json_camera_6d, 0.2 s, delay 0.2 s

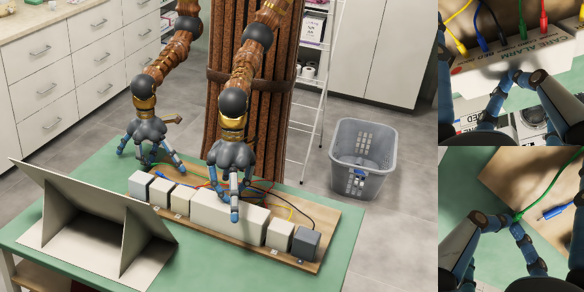R -240 52 1680, -1 85 53, -43 47 -77, 0, tips 0 -10 177, 131 0 170, 0 9 176, -126 0 172. L 31 147 1389, -2 93 36, 100 -1 8, 0, tips 0 7 179, 129 0 171, 0 -7 179, -119 0 176. Camera 1854, 5 -84 -55
{"right": {"position": [-0.240, 0.052, 1.680], "rotation": [0.901, 0.235, -0.366, -0.435, 0.475, -0.765], "gripper": 0.000, "thumb": [0.000, -0.010, 0.177], "index": [0.131, 0.000, 0.170], "middle": [0.000, 0.009, 0.176], "ring": [-0.126, 0.000, 0.172]}, "left": {"position": [0.031, 0.147, 1.389], "rotation": [-0.081, -0.358, 0.930, 0.996, -0.006, 0.085], "gripper": 0.000, "thumb": [0.000, 0.007, 0.179], "index": [0.129, 0.000, 0.171], "middle": [0.000, -0.007, 0.179], "ring": [-0.119, 0.000, 0.176]}}

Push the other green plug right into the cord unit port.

{"right": {"position": [-0.237, 0.056, 1.679], "rotation": [0.901, 0.234, -0.366, -0.435, 0.476, -0.765], "gripper": 0.017, "thumb": [0.000, -0.019, 0.178], "index": [0.137, 0.000, 0.165], "middle": [0.000, 0.018, 0.178], "ring": [-0.136, 0.000, 0.166]}, "left": {"position": [0.029, 0.157, 1.396], "rotation": [-0.082, -0.364, 0.928, 0.996, 0.002, 0.089], "gripper": 0.000, "thumb": [0.000, -0.001, 0.175], "index": [0.129, 0.000, 0.171], "middle": [0.000, 0.003, 0.173], "ring": [-0.116, 0.000, 0.177]}}
